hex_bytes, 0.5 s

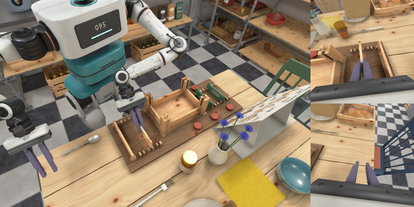R -385 676 237, 31 82 -49, -85 0 -53, 27. L -56 728 449, 33 76 -55, -86 0 -52, 8. Base. Camera 801, 1 77 64, 100 -1 0

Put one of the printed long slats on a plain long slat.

800800800800800800C98AFD80146A800800800FF8800800800
